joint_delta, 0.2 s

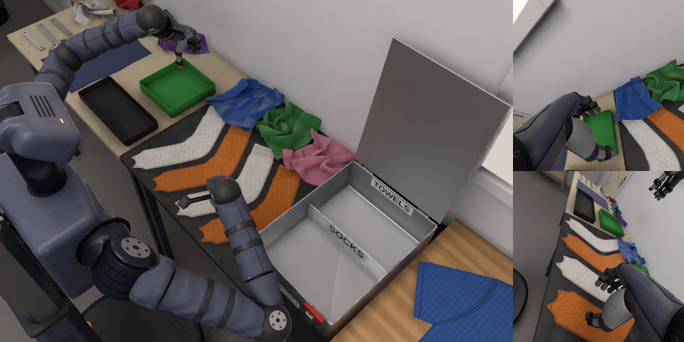R joints 47 51 -52 133 67 -72 8, 394 -101 933, 0 0 -100, 47 88 0, 49, tips 15 16 124, 21 79 125, 4 79 125, -12 80 122, -28 82 110. L joints 89 46 -62 98 58 -101 59, 600 261 1124, 0 1 -100, -95 -31 0, 68, tips 15 -6 125, 21 -89 126, 4 -89 125, -12 -90 122, -28 -92 108. Torso joints 673. Base. Camera -26 -738 2062, 41 46 -79, 73 -68 -1

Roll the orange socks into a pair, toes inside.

R500500500500500500500501t500499500i500500499m500500500r500500500 L475476501518507539473502t500502500i500499500m500500500r500500500l500500500 B500500500
